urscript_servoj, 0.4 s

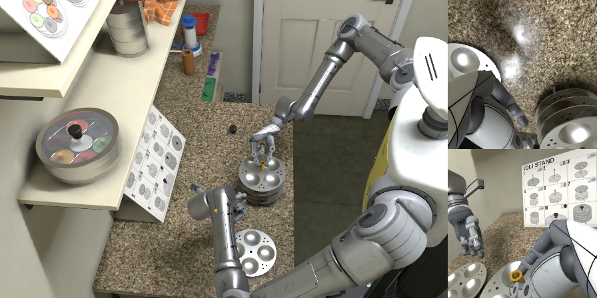R joints 51 68 -95 118 76 5 44, 480 -145 1017, -32 71 -62, 91 41 0, 4, tips 16 36 134, 17 64 136, 7 48 68, -11 47 60. L joints 38 38 -54 104 88 -73 130, 490 18 1000, -36 -90 -24, 6 -29 96, 3, tips 16 -36 134, 17 -65 136, 7 -47 80, -11 -44 71. Torso joints 939. Base. Camera 221 687 2141, 28 -57 -77, -92 -40 -4
servoj([0.8862, 1.1934, -1.6667, 2.0603, 1.3239, 0.0920, 0.7756]) # right
rq_move(245) # right
set_thumb([0.016, 0.036, 0.134]) # right
set_index([0.017, 0.064, 0.136]) # right
set_middle([0.007, 0.048, 0.068]) # right
set_ring([-0.011, 0.047, 0.060]) # right
servoj([0.6597, 0.6705, -0.9464, 1.8176, 1.5315, -1.2802, 2.2754]) # left
rq_move(247) # left
set_thumb([0.016, -0.036, 0.134]) # left
set_index([0.017, -0.065, 0.136]) # left
set_middle([0.007, -0.047, 0.080]) # left
set_ring([-0.011, -0.044, 0.071]) # left
set_torso([0.939])
set_base([0.000, 0.000, 0.0000])

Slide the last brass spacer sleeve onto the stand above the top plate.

servoj([0.8888, 1.1457, -1.7313, 1.9939, 1.2887, 0.1539, 0.7908]) # right
rq_move(255) # right
set_thumb([0.016, 0.050, 0.129]) # right
set_index([0.019, 0.050, 0.131]) # right
servoj([0.6586, 0.6699, -0.9471, 1.8161, 1.5305, -1.2791, 2.2737]) # left
set_middle([0.007, -0.047, 0.079]) # left
set_torso([0.940])
set_base([0.000, 0.000, 0.0001])
